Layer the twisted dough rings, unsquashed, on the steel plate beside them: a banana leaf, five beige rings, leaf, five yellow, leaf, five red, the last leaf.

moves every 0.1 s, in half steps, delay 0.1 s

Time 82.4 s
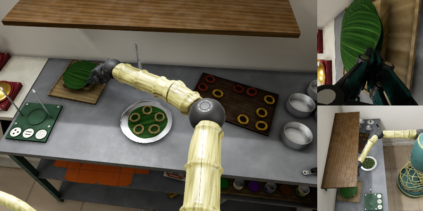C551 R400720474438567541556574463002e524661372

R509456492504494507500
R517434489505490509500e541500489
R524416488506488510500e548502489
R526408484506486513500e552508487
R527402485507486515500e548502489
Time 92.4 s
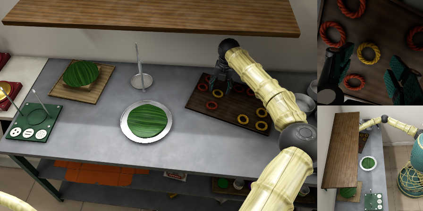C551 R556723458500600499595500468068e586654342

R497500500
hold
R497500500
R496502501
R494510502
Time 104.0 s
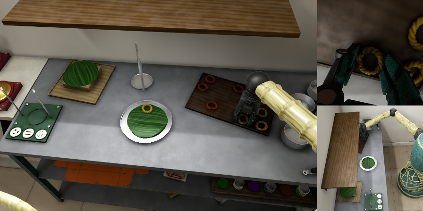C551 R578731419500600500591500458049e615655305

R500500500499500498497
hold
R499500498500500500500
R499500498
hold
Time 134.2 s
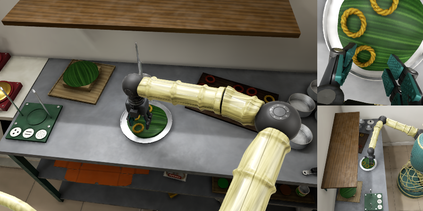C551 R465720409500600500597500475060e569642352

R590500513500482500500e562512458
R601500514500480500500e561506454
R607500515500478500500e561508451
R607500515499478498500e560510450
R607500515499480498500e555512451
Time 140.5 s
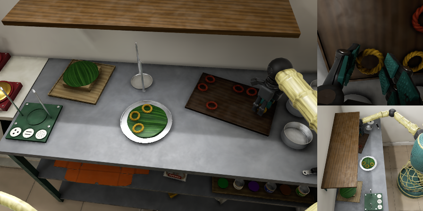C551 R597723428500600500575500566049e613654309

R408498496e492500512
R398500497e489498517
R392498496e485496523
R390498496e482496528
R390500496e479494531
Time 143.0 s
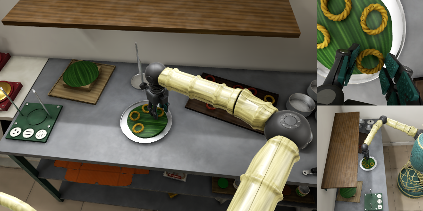C551 R483722424500600500575500566049e576648349

hold
R502500499
hold
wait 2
R500504500
R500512503
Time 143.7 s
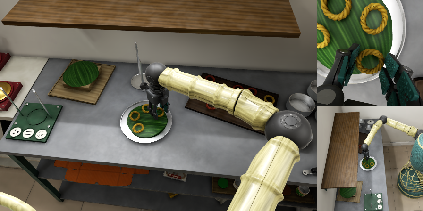C551 R483722424500600500575500566049e576648349

R500524503
R500532500
R499526498
R499516498500500500512e500516503
Re501512502
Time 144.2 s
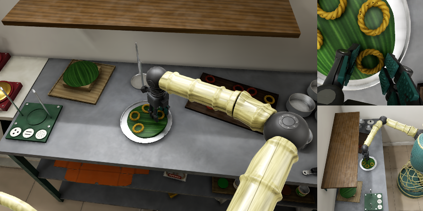C551 R483728424500600500575500566049e576650349

hold
hold
hold
hold
R500490500
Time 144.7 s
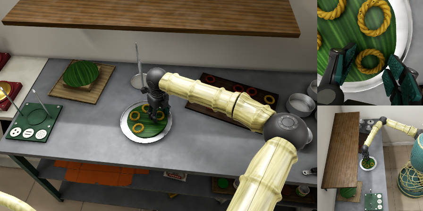C551 R483729424500600500575500566061e576651350

R500478500
R500466500
R506462500
R521464503500498500500e514490488
R539472506500496500500
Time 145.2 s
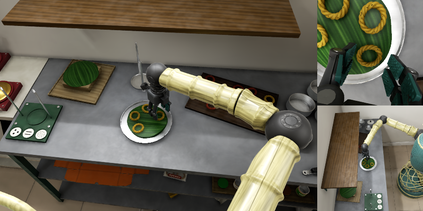C551 R484722425500600500575500566061e576648349

R560486509499494498500
R574494513499494498500e533504474
R589498516500492500500e543512467
R601502517500490500500e546510461
R608498519500490500500e545506460
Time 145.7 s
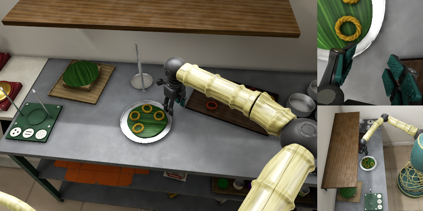C551 R504719428500600500571500571061e585648342

R606498518500490500500e540508464
R609500518502490499500e539504462
R609500518502490499500e534506466
R608498519502490499500e530506470
R606500518499490498500e525510474
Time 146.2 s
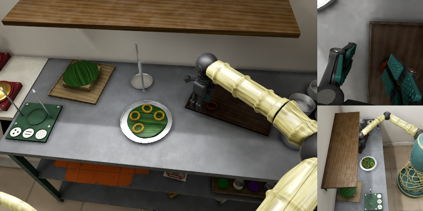C551 R533719433499600500564500577061e596650332

R606500518499490498500e522510476
R608498519502490499500e520506478
R608498519502490499500e517504480
R608498516502492499500e514504486
R606498518502492499500e513506484
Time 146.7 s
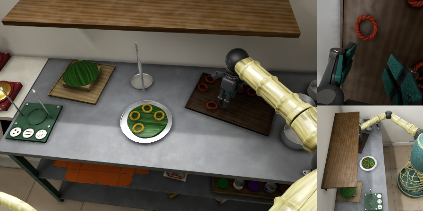C551 R563719438499600500556501583061e602652325

R606498518502490499504e508506494
R606498518500490497500e503504497
R606500518500490497500e500506503
R605506519502490499500e498512504
R601510517502490499500e495512509
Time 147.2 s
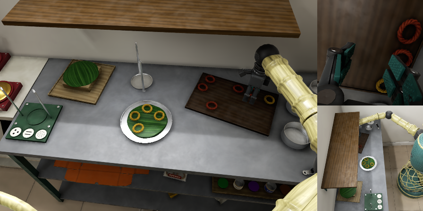C551 R592719443500600500548501588065e603654323

R588514515500492497500e490510513
R574514513500494497500e489512515
R553510510502496499500
R536504509502496499500
R518502503
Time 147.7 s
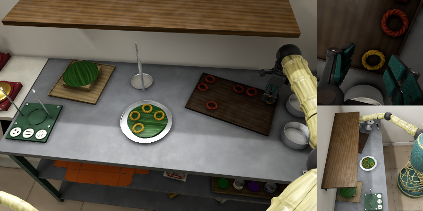C551 R613723446499600500543501590065e601657326

hold
hold
hold
hold
R498498501
R498500504
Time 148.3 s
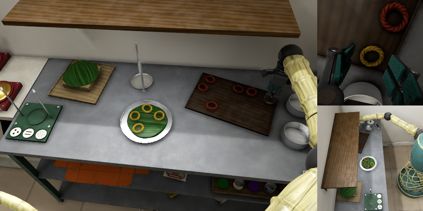C551 R614723446500600500542500591065e601657327

R498502507
R498510507
R500522503
R498530501
R498532501
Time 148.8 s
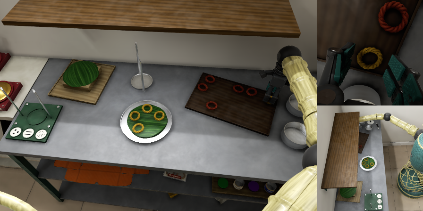C551 R614726448500600500542500591065e599658329

R498524501
R499514498
R499506498
hold
hold
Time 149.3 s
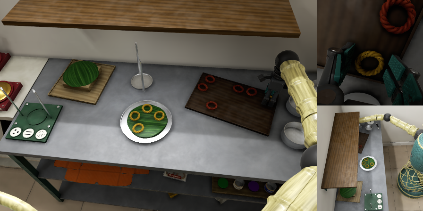C551 R614731448500600500542500591065e599660329

R498496501500500500484
hold
R497498500
hold
hold
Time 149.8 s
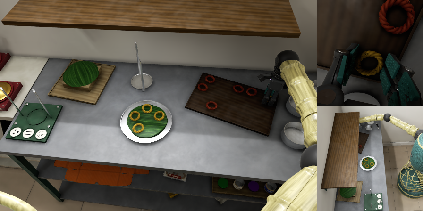C551 R614731448500600500542500591052e599660329

hold
hold
hold
R500490500
R499480498e503500497
R496468498
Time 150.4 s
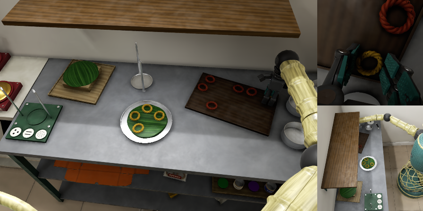C551 R614731448500600500542500591050e599660329

R493462498500502500500
R482464494500508500500
R468474490500514500500
R453486485500520500500
R438492482500526500500
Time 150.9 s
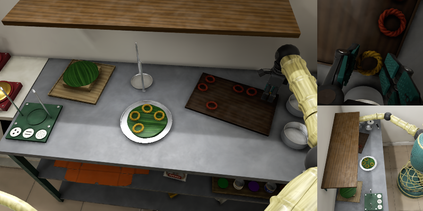C551 R611723447500600500547500588050e601657327

R422496479500530500500e516498479
R414498476498534501500
R413500474498538501500
R410498474498538501500
R407498474498538501500e503494495
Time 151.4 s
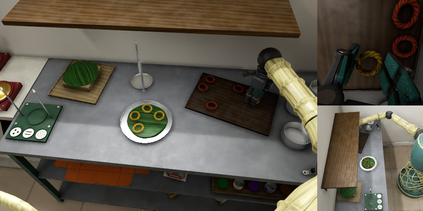C551 R591722441501600500571499571050e604654322

R407500474500538503500e503498495
R410500474500536503500e502496496
R413498474498536501500e497492503
R410498474498538501500e494492508
R408498475498538501500e494498508
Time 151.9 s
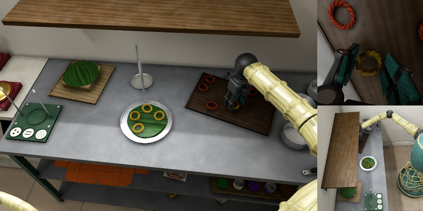C551 R567722434501600500591499542050e605652321

R408500475498538501500
R410500474500538500500
R407500474500536500500e486494517
R410498474500536503500
R411500475500538503500
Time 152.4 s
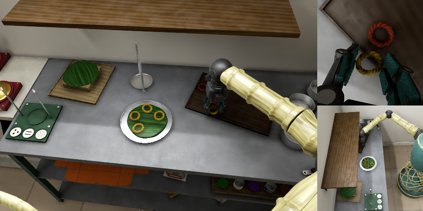C551 R542722427501600500600499508050e602650324

R411500475498538501500e480490522
R407498474498538501500e478492524
R410498474500538500500e477492525
R410498474500536500500e472490529
R410500474498536501500e469492531
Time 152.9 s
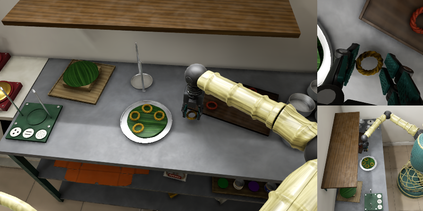C551 R518722420501600500596499473050e596648330

R410500474498538501500e467494533
R411500475501538502500e465490532
R413500474501536502500e460488533
R416500474498534501500e460492533
R425498479498532501500e463494531
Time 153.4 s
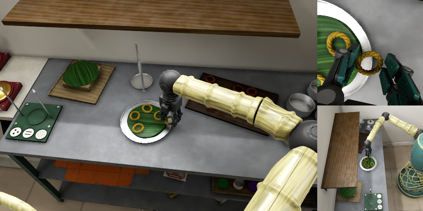C551 R494722413500600500581500442050e587645339

R438500482500526500500e471496524
R453500485500520500500
R468500490500514500500
R483500496
hold
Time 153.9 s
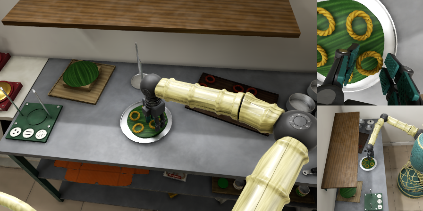C551 R479722409501600500566499425050e579643346

R500498500500500503500
hold
R498500501
R498506501
R500512500
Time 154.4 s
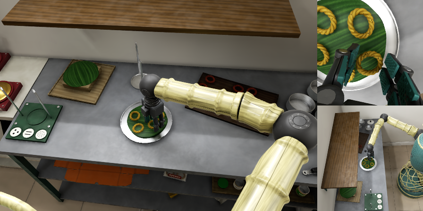C551 R478722409500600500566500425050e579643346

R502522499
R499530498
R499528498e498516504
R500518500500500500512e500514503
R500506500e497504503
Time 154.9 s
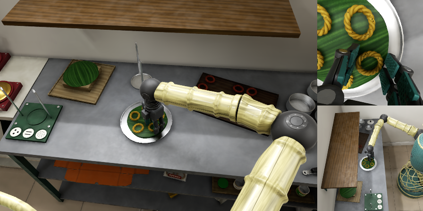C551 R478728409500600500566500425050e578646346

Re498500501
hold
hold
hold
hold
R500486500
